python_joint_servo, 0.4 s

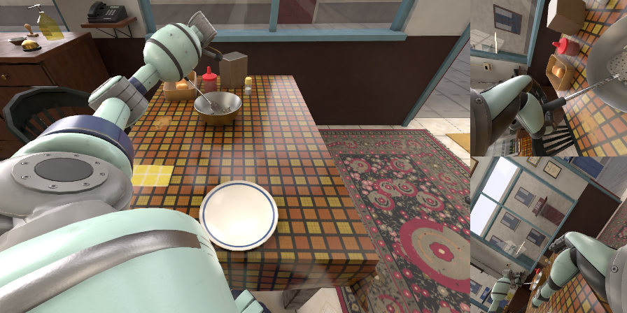R joints 11 17 2 117 -85 60 -140, 478 -97 980, -20 98 10, 98 20 5, 96, tips 15 -12 123, 21 106 124, 4 106 125, -13 107 122. L joints 59 65 -34 68 16 -98 17, 477 750 965, -50 39 -77, -63 -77 2, 7, tips 18 -31 106, 18 -62 107, 6 -45 62, -10 -43 56. Torso joints 309. Camera 105 59 1258, 50 52 -69, 72 -70 -1
right.servo_j([0.194, 0.294, 0.030, 2.034, -1.492, 1.047, -2.449])
right.gripper.move(0.096)
right.move_thumb(0.015, -0.012, 0.123)
right.move_index(0.021, 0.106, 0.124)
right.move_middle(0.004, 0.106, 0.125)
right.move_ring(-0.013, 0.107, 0.122)
left.servo_j([1.026, 1.140, -0.589, 1.195, 0.274, -1.702, 0.292])
left.gripper.move(0.007)
left.move_thumb(0.018, -0.031, 0.106)
left.move_index(0.018, -0.062, 0.107)
left.move_middle(0.006, -0.045, 0.062)
left.move_ring(-0.010, -0.043, 0.056)
torso.move(0.309)

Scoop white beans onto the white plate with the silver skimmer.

right.servo_j([0.194, 0.294, 0.030, 2.033, -1.492, 1.048, -2.450])
left.servo_j([0.892, 1.218, -0.495, 1.226, 0.419, -1.616, 0.366])
left.gripper.move(0.000)
left.move_thumb(0.019, -0.042, 0.102)
left.move_index(0.020, -0.052, 0.102)
left.move_middle(0.006, -0.045, 0.063)
